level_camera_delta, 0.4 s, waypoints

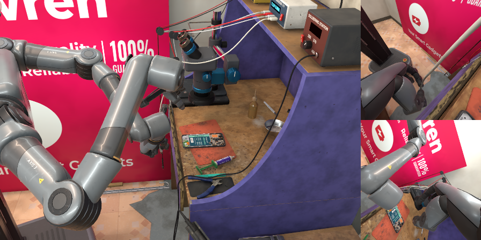R -6 523 831, 39 88 27, -36 -12 92, 17, tips 17 23 124, 26 70 125, 6 44 75, -13 40 66. L -70 806 937, 48 80 36, 88 -42 -22, 0, tips 18 -35 108, 25 -56 109, 6 -45 63, -14 -43 56. Base. Camera 887, 0 58 81, 100 0 0

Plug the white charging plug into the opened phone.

R559536502499507500501t500499500i500500500m500500499r500500499 L501496494467467492500t504485493i499516488m500500500r500500500 B500500500
